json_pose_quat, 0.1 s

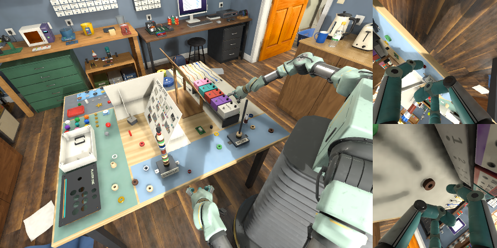R 670 -431 53, 65 -11 -76, 74 -13 66, 50, tips 0 29 102, 31 17 147, -31 18 147. L 409 325 66, 46 -46 -76, -54 53 -65, 50, tips 0 -29 103, 31 -17 147, -31 -18 146. Base. Camera 198 604 857, 49 -52 -70, -76 -64 -5
{"right": {"position": [0.670, -0.431, 0.053], "rotation": [0.268, 0.716, 0.604, 0.225], "gripper": 0.050, "thumb": [0.000, 0.029, 0.102], "index": [0.031, 0.017, 0.147], "middle": [-0.031, 0.018, 0.147]}, "left": {"position": [0.409, 0.325, 0.066], "rotation": [0.133, -0.360, 0.865, -0.322], "gripper": 0.050, "thumb": [0.000, -0.029, 0.103], "index": [0.031, -0.017, 0.147], "middle": [-0.031, -0.018, 0.146]}, "base": [0.000, 0.000, 0.000]}

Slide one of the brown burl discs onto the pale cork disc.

{"right": {"position": [0.671, -0.431, 0.053], "middle": [-0.031, 0.018, 0.146]}}
